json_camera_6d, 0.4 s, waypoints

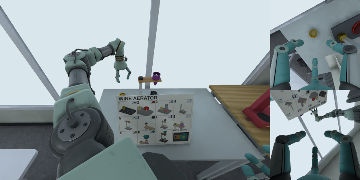R 305 175 260, -55 -54 63, -51 -38 -77, 60, tips 0 -38 146, 33 19 146, -33 19 147. L -101 -91 802, 1 76 65, 99 -9 10, 72, tips 0 44 147, 38 -22 147, -38 -22 147. Base. Head 56 40. Camera 606, 0 -76 -65
{"right": {"position": [0.305, 0.175, 0.260], "rotation": [-0.662, 0.747, 0.065, -0.509, -0.384, -0.771], "gripper": 0.060, "thumb": [0.000, -0.038, 0.146], "index": [0.033, 0.019, 0.146], "middle": [-0.033, 0.019, 0.147]}, "left": {"position": [-0.101, -0.091, 0.802], "rotation": [-0.132, -0.641, 0.757, 0.991, -0.090, 0.096], "gripper": 0.072, "thumb": [0.000, 0.044, 0.147], "index": [0.038, -0.022, 0.147], "middle": [-0.038, -0.022, 0.147]}, "base": [0.000, 0.000, 0.000], "head": [0.985, 0.703]}

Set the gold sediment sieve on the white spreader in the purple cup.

{"right": {"position": [0.305, 0.176, 0.260], "rotation": [-0.662, 0.747, 0.065, -0.508, -0.384, -0.771], "gripper": 0.059, "thumb": [0.000, -0.038, 0.146], "index": [0.033, 0.019, 0.146], "middle": [-0.033, 0.019, 0.147]}, "left": {"position": [-0.111, 0.025, 0.904], "rotation": [-0.177, -0.638, 0.749, 0.984, -0.118, 0.133], "gripper": 0.072, "thumb": [0.000, 0.045, 0.146], "index": [0.038, -0.022, 0.146], "middle": [-0.038, -0.022, 0.147]}, "base": [0.000, 0.000, 0.000], "head": [0.984, 0.703]}
